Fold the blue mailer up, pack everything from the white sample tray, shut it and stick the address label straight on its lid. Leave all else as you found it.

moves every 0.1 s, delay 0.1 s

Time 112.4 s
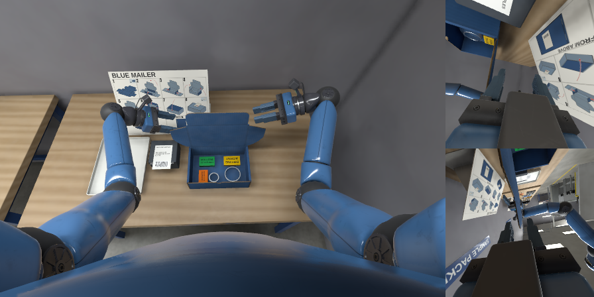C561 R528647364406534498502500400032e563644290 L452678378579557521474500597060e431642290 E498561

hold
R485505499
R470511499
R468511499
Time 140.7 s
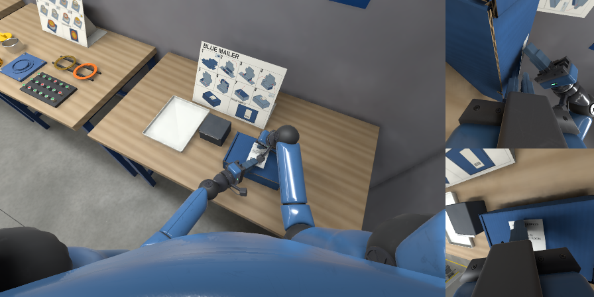C561 R541700364480591536585535461000e553653263 L534697343580521556510403522011e446654249 E498561

L482496492
R500505499 L466493489
R499497497 L457494494
R497489494 L455494503
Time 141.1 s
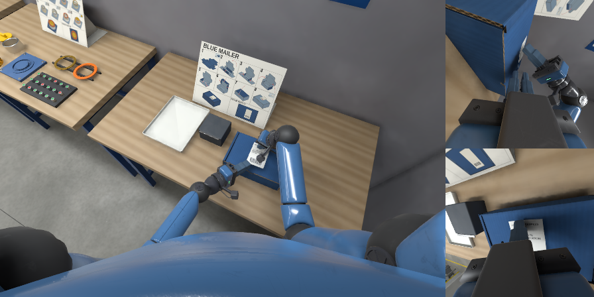C561 R541699363480591536585534461000e553653263 L521694340580521556510403522009e442654240 E498561

R493489484 L455494507
R489496474 L454494508
R492504479 L454494507
R497509491 L458495506
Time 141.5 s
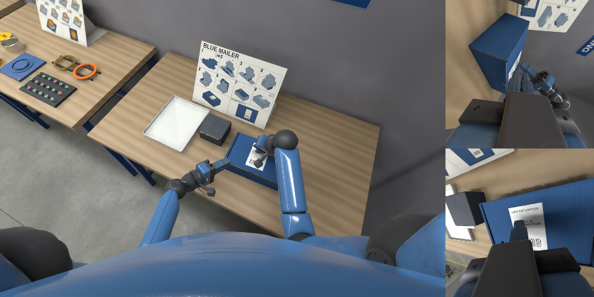C561 R537697355480591536585534460000e553654255 L501692343581521556510403522009e443653235 E498561

R499512498 L474497505
R499511501
R500507501
R500505501
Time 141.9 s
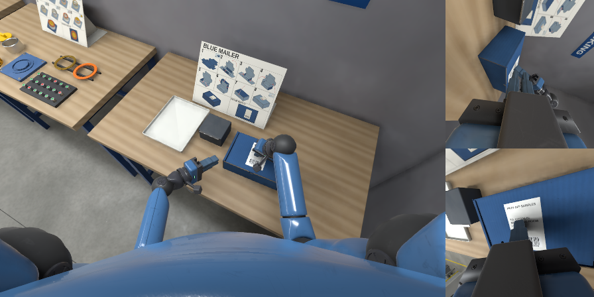C561 R537700355480591536585534461000e553654255 L494691344581521556510403522009e445653236 E498561

R499496499
R497488496
R492488485
R489496474
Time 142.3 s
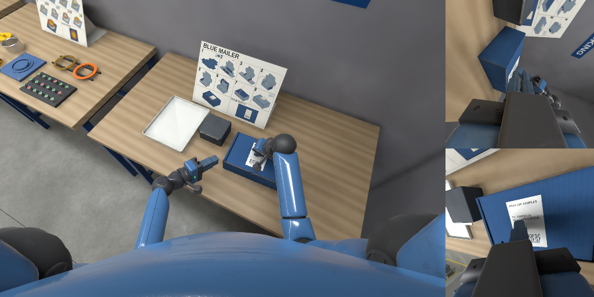C561 R535697351480591536585534461000e553654251 L494691343580521556510403522009e445653235 E498561

R492504479 L499499498
R497509491
R499512499
R500512501
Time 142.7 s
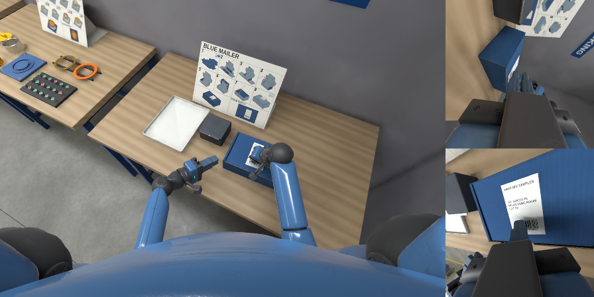C561 R533700346480591536585534460000e553654247 L494691344580521556510403522009e445653236 E498561

R500507501
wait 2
R500506501
hold
L500500503
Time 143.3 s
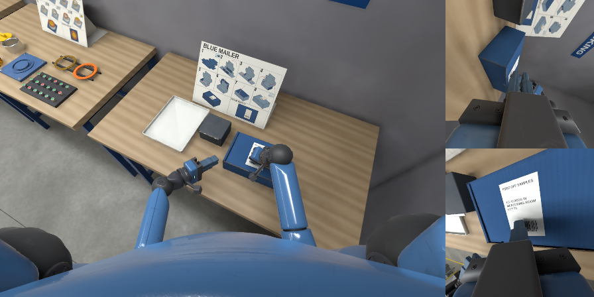C561 R533700347480591536585534461000e553654246 L494691344580521556510403522009e445653236 E498561

hold
hold
hold
R506486497 L499497503500500501540
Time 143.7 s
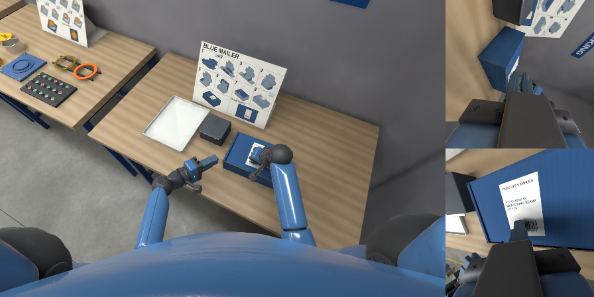C561 R533700346480591536585534461000e553654246 L494691344580521556510403522009e445653236 E498561

R513467493 L497493505500500501540
R525463486 L496490505500500500540
R536471478500500500540 L496490504500500500540
R541478474500500500540 L496490503500500500540
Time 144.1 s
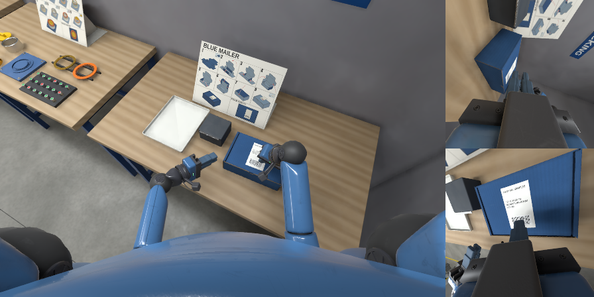C561 R543687340480591536585535461000e553654241 L492687346580521556511403522018e445653236 E498561

R543481474500500500540 L496491503500500500540
R545484477500500499540 L496491504500500500540
R547488478500500499540 L495491505500500500540
R547489479499500499540 L495491506500500499540
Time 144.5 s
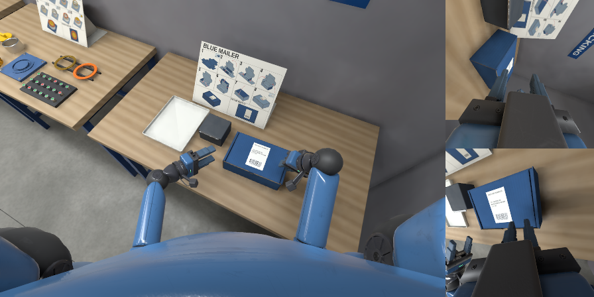C561 R563680329480591537585535461033e548653237 L490683348580521556511403522051e445653237 E498561

R544490480499500499540 L496492505500500500540
R528494487500500500540 L498495502500500500529
R510498495500500500532 L500498500
hold
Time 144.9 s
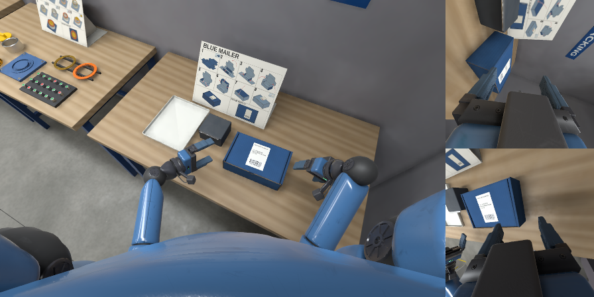C561 R575677323479591536585535461091e546653240 L489681349580521556510403522094e445653238 E498561

hold
hold
hold
hold
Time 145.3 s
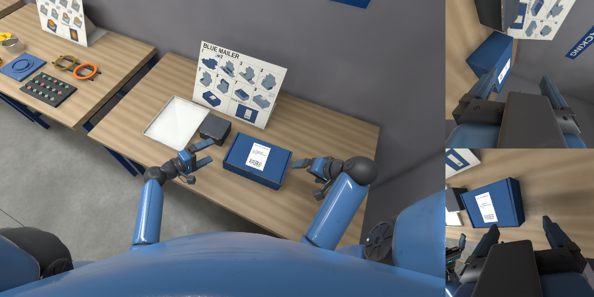C561 R575677323480591536585534461094e547653239 L490681349580521556510403522094e445653238 E498561

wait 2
L500500499
hold
L500499499
hold
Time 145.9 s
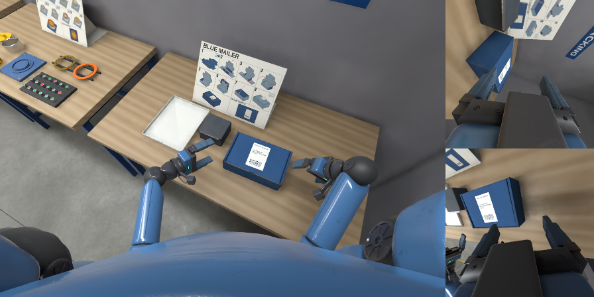C561 R575677323480591536585534461094e547653240 L490681349580521556510403522094e445653238 E498561

hold
L500500500
hold
hold
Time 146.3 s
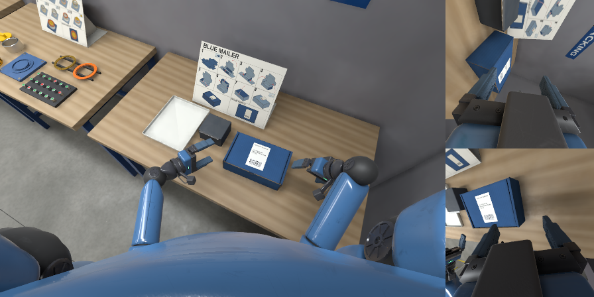C561 R575677323480591536585534461094e546653240 L490681349580521556510403522094e445653238 E498561

hold
hold
hold
hold
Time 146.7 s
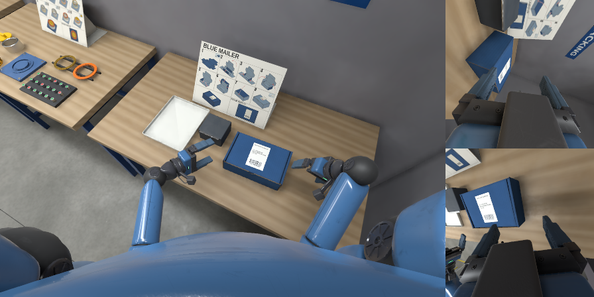C561 R575677323480591536585534461094e547653240 L490681349580521556510403522094e445653238 E498561

done
